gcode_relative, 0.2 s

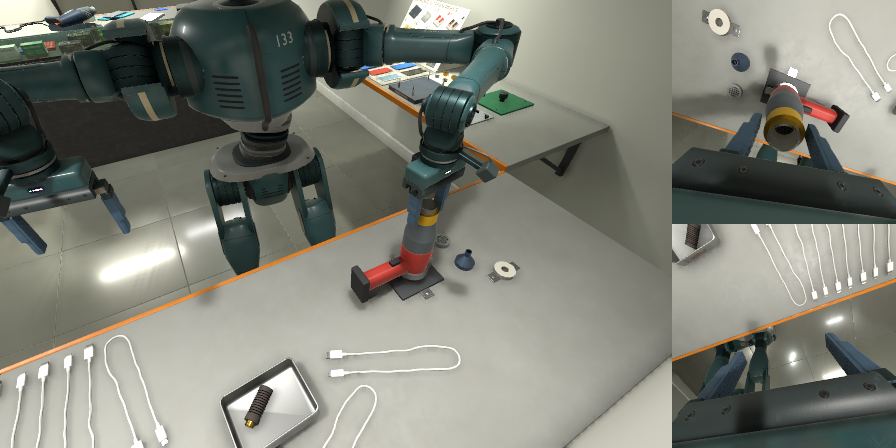R 332 -347 268, 0 0 -100, 0 -100 0, 110. L 432 234 205, 0 1 -100, 26 -97 -1, 61. Base. Camera 824 -105 642, -67 26 -69, 37 93 -1

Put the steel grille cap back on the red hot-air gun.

T2 G91 G1 X0.4 Y-0.2 Z5.5
